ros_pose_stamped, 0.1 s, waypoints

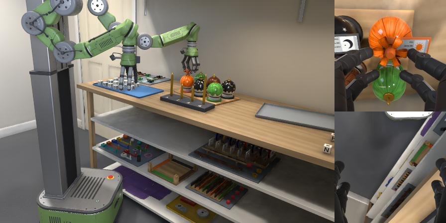R 350 -168 160, 0 0 -100, 0 100 0, 126, tips 18 -74 147, 18 74 147, -18 74 147, -18 -74 147. L 627 342 149, 0 0 -100, -71 71 0, 47, tips 18 31 146, 18 -32 147, -18 -24 145, -18 23 145. Base. Camera 667 -1439 478, -9 94 -33, 99 11 4
right_pose: {position: {x: 0.3498, y: -0.1684, z: 0.1600}, orientation: {x: 0.000, y: -1.000, z: 0.000, w: 0.001}}
right_gripper: {position: 0.1261}
right_thumb: {thumb_x: 0.0184, thumb_y: -0.0738, thumb_z: 0.1467}
right_index: {index_x: 0.0184, index_y: 0.0737, index_z: 0.1467}
right_middle: {middle_x: -0.0184, middle_y: 0.0737, middle_z: 0.1467}
right_ring: {ring_x: -0.0184, ring_y: -0.0736, ring_z: 0.1467}
left_pose: {position: {x: 0.6273, y: 0.3425, z: 0.1492}, orientation: {x: -0.382, y: 0.924, z: -0.001, w: 0.001}}
left_gripper: {position: 0.0469}
left_thumb: {thumb_x: 0.0185, thumb_y: 0.0310, thumb_z: 0.1464}
left_index: {index_x: 0.0184, index_y: -0.0320, index_z: 0.1470}
left_middle: {middle_x: -0.0184, middle_y: -0.0242, middle_z: 0.1453}
left_ring: {ring_x: -0.0184, ring_y: 0.0230, ring_z: 0.1453}
base: {forward: 0.0000, left: 0.0000, turn_left: 0.000}

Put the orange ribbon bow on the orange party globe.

right_pose: {position: {x: 0.3495, y: -0.1679, z: 0.1602}, orientation: {x: 0.000, y: -1.000, z: 0.000, w: 0.000}}
left_pose: {position: {x: 0.6270, y: 0.3417, z: 0.1511}, orientation: {x: -0.382, y: 0.924, z: -0.001, w: 0.001}}
left_gripper: {position: 0.0557}
left_thumb: {thumb_x: 0.0185, thumb_y: 0.0351, thumb_z: 0.1465}
left_index: {index_x: 0.0184, index_y: -0.0357, index_z: 0.1469}
left_middle: {middle_x: -0.0184, middle_y: -0.0333, middle_z: 0.1460}
left_ring: {ring_x: -0.0184, ring_y: 0.0331, ring_z: 0.1461}
base: {forward: 0.0000, left: -0.0001, turn_left: 0.000}
